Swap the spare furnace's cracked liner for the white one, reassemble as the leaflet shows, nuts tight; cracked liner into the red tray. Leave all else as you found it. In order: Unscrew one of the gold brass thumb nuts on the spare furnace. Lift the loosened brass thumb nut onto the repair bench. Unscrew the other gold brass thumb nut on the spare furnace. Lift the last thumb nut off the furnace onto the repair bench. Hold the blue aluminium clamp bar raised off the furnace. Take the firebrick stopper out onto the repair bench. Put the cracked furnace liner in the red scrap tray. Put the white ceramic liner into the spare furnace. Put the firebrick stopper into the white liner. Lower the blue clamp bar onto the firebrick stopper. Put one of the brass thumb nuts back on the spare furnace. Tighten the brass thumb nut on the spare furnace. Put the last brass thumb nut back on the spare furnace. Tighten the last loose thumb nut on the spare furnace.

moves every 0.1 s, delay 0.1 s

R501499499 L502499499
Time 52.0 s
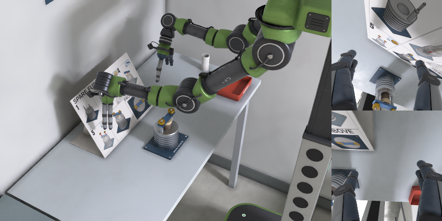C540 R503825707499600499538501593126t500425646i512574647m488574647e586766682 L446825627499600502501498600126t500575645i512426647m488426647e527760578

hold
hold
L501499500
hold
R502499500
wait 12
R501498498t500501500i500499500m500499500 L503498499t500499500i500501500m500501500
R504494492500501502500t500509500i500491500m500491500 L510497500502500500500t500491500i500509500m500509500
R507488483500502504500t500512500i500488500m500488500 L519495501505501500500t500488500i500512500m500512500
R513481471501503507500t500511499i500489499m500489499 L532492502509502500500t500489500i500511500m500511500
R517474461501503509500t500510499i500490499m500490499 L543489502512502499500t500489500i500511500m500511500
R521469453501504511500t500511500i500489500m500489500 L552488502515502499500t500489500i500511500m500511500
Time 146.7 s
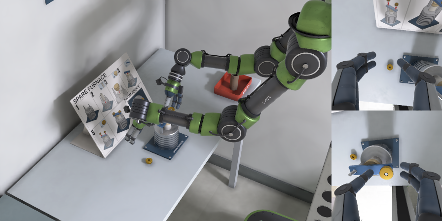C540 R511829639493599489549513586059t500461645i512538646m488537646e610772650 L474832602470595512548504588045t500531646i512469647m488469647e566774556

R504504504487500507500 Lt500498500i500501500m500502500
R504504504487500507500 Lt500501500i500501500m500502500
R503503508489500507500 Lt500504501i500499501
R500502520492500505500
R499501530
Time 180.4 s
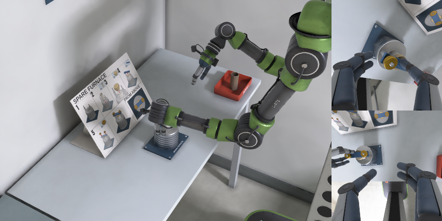C540 R539800657468595504548513587045t500469645i512531646m488530646e641784648 L501831619502594534506466594059t500539646i512463646m488462646e581781554

hold
hold
hold
hold
L501498502495495499500t500496500i500504500m500504500
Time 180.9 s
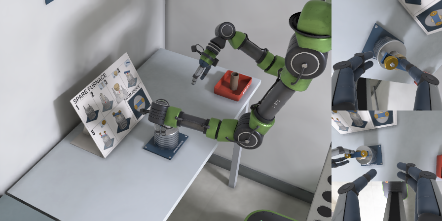C540 R539800657468595504548513587045t500469645i512531646m488530646e641784648 L501832618502594534506466594059t500539646i512463646m488462646e581781554

L501496503490490498500t500488500i500512500m500512500
L501494505486486497500t500488500
L501493505484485497500t500495499i500503500m500503500
L501493505484484498500t500482495i500513497m500513497
L501493505484484499500t500470487i500524492m500523492
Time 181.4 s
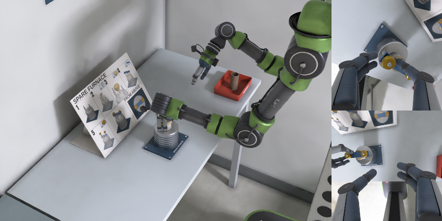C540 R539799657468595504548513587045t500469645i512531646m488530646e641784648 L501830620502598518489482598035t500525644i512474646m488473646e581781557

L501494504484483500500t500467484i500527490m500527490
L501494502485482500500t500506502i500493502m500493503
L501494501489477500500t500509504i500492503m500491504
L501495500494472500500t500510504i500491503m500490504
L501498499498467500500t500505502i500495502m500495502
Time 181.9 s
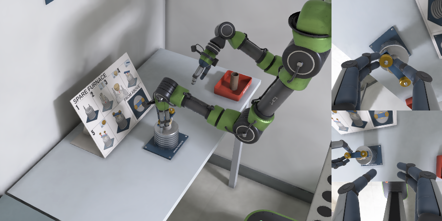C540 R539799657468595504548513587045t500469645i512531646m488530646e642784648 L501828621500600500463500593035t500527646i512475647m488475647e582781560

L501499500500467500500t500501500i500499500m500499500
L501500500500475501500t500498499i500502499m500502499
hold
hold
hold
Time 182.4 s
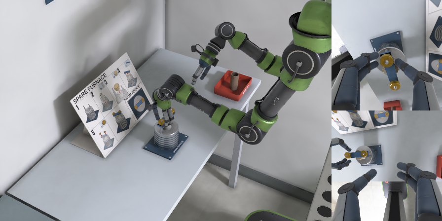C540 R539800657468595504548513587045t500469645i512531646m488530646e641784648 L501829621500600500436500577035t500526645i512475646m488475647e585781560

L501499500500500500500
hold
Lt500496500i500504500m500505500
Lt500495500i500505500
L501500499m500505500
Lt500495500i500505500m500505500
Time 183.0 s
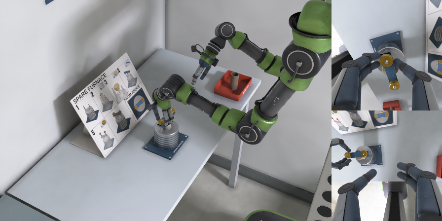C540 R539800657468595504548513587045t500469645i512531646m488530646e641784648 L501829621500600500436500577026t500522645i512479646m488479647e585781560

Lt500495500i500505500m500505500
Lt500499500i500501500m500501500
L501499499500502500500t500486494i500510496m500511496
L501499499500511500500t500473486i500520491m500521491
L501499499500522500500t500467482i500525489m500525488
L501499499500531500500t500468482i500525489m500525488
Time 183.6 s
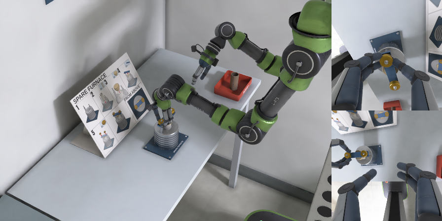C540 R539800657468595504548513587045t500469645i512531646m488530646e641784648 L501829621500600500441500580019t500519644i512482646m488483646e584781560

L501498499500536500500t500467481i500527488m500527487
L501498499500538500500t500466480i500527487
L501498499501538500500i500528487m500528486
L501498499501539500500
L501498499501539500500
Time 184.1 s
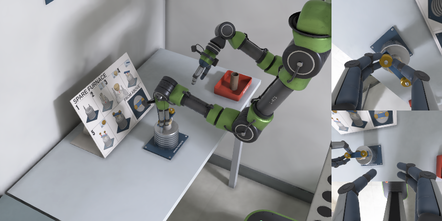C540 R539800657468595504548513587045t500469645i512531646m488530646e642785648 L501829621500600499484501599018t500518644i512482646m488483646e579779562

L501498499500539500500
L501498499500537500500
L500498499501531500500
L501499499500500500500
Li500531485m500526487
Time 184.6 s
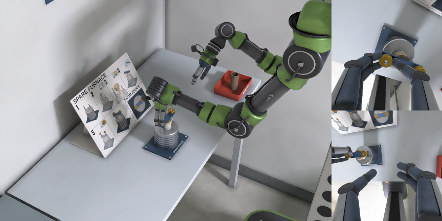C540 R539800657468594504548513587045t500469645i512531646m488530646e642784648 L502829621500600499530501595018t500518644i512481646m488485645e573776564

hold
hold
hold
L500500499500500500500
Lt500467481i500530486m500524489
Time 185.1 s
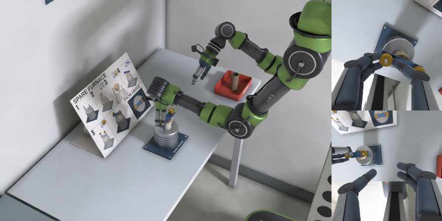C540 R539800657468595504548513587045t500469645i512531646m488530646e641784648 L502829621500600499520501598018t500518644i512481646m488485645e575777563

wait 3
L499499500t500480491i500518493m500514494
Lt500498500i500502500m500501500
L498499500t500501500i500499500m500499500
L499498500t500502500i500498500m500498500
L499491499501499501500t500503500i500497500m500497500
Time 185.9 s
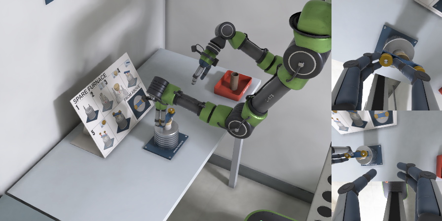C540 R539800657468595504548513587045t500469645i512531646m488530646e641784648 L502829621500600499520501598022t500521645i512479647m488483646e574777563

L498481499t500507500i500493500m500491500
L493474494501501503500t500518500i500485500m500480499
L486474488501504505500i500486500m500481500
L474487480502509509500t500510501m500488500
L464503473503512513500
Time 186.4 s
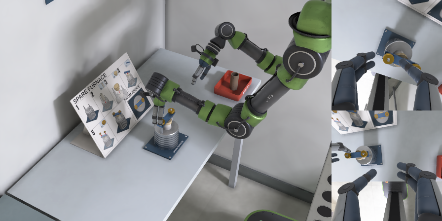C540 R539800657468595504548513587045t500469645i512531646m488530646e641784648 L497821618495600501523501597058t500538645i512464647m488463646e573777562

L458516469504514515500
L455522467504514516500
L457522468504514515500
L462521471503513514500
L469517476503511512500
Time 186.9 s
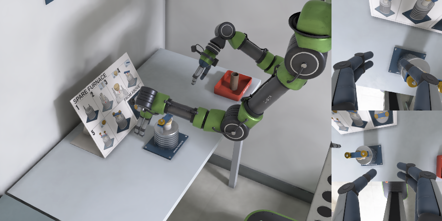C540 R539800657468595504548513587045t500469645i512531646m488530646e641784648 L480829606477597509541502591059t500539646i512463647m488462646e568775558

L477512482502508509500
L487507489
L494503494501502503500
hold
hold
